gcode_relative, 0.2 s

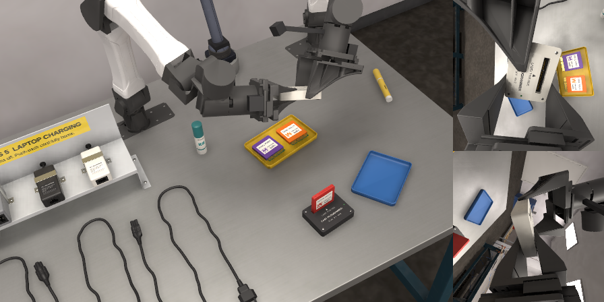R 417 -46 222, 33 92 -20, -44 34 84, 18. L 413 -13 212, 37 -51 -78, -83 20 -52, 70. Camera 1064 -492 918, -62 27 -73, 50 86 -11

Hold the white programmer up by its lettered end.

T1 G91 G1 X0.0 Y0.0 Z0.0 A0.0 B0.0 C0.0 S8.3
T2 G91 G1 X0.0 Y0.0 Z0.0 A0.0 B0.0 C0.0 S59.7
